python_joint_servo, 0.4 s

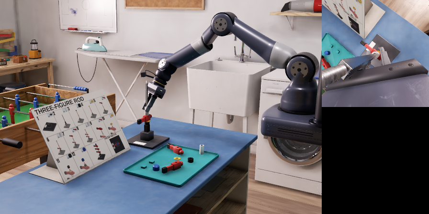R joints -3 69 52 34 45 106, 724 121 907, 28 41 -87, 82 -57 0, 28. Torso joints 588. Base. Camera -308 1640 1407, 51 -82 -26, -85 -53 0
arm.servo_j([-0.049, 1.201, 0.916, 0.593, 0.782, 1.848])
arm.gripper.move(0.028)
torso.move(0.588)
base.move(0.000, 0.000, 0.000)

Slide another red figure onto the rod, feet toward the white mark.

arm.servo_j([-0.043, 1.190, 0.932, 0.597, 0.781, 1.839])
arm.gripper.move(0.032)
